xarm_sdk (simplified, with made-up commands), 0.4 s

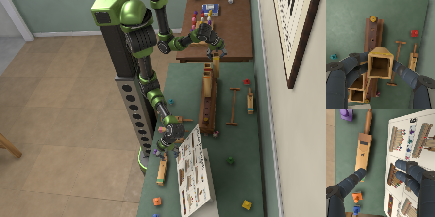R 169 -464 146, 4 4 -100, 94 32 5, 53, tips 0 -36 145, 12 34 146, -12 34 146. L 400 129 355, -3 25 -97, 100 1 -3, 31, tips 0 24 144, 12 -25 146, -12 -25 146. Base. Camera 458 -1216 1481, -22 62 -76, 98 16 -14
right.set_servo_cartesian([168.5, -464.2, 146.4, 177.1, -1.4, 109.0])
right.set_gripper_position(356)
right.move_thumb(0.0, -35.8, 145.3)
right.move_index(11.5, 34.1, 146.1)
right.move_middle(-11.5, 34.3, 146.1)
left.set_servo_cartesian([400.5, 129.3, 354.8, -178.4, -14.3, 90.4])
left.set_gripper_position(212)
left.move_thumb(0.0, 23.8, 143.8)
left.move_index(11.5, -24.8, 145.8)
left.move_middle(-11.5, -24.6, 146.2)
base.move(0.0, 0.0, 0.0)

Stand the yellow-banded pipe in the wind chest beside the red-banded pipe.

right.set_servo_cartesian([117.5, -477.0, 72.7, 180.2, 0.1, 90.8])
right.set_gripper_position(359)
right.move_index(11.5, 34.4, 146.2)
right.move_middle(-11.5, 34.5, 146.1)
left.set_servo_cartesian([400.4, 129.2, 355.0, -178.4, -14.4, 90.4])
left.set_gripper_position(113)
left.move_thumb(0.0, -3.3, 132.7)
left.move_index(11.5, 1.0, 135.8)
left.move_middle(-11.5, 1.2, 137.1)
base.move(0.2, 0.0, 0.0)
